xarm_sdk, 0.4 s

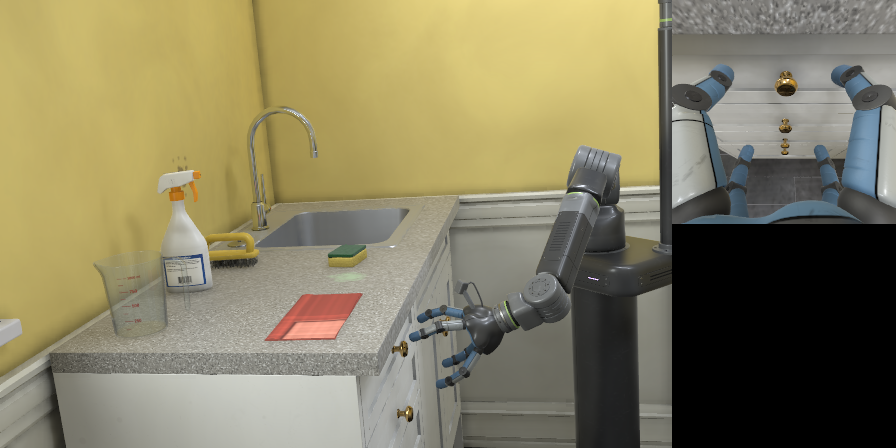R 702 180 794, 64 -64 -42, -71 -29 -64, 136, tips 0 -79 146, 77 -1 147, 0 73 147, -73 0 147. Camera 1607 1421 1393, -49 -85 -20, -85 51 -9
arm.set_servo_cartesian([701.8, 179.6, 794.2, -123.4, -39.7, -112.0])
arm.set_gripper_position(772)
arm.move_thumb(0.0, -78.8, 146.0)
arm.move_index(76.7, -0.9, 146.6)
arm.move_middle(0.5, 73.5, 147.1)
arm.move_ring(-73.5, -0.2, 147.1)

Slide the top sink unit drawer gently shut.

arm.set_servo_cartesian([648.6, 230.9, 828.2, -123.5, -39.8, -112.1])
arm.set_gripper_position(850)
arm.move_thumb(0.0, -86.1, 147.0)
arm.move_index(86.3, -0.1, 146.5)
arm.move_middle(0.5, 86.5, 147.1)
arm.move_ring(-86.5, -0.2, 147.0)
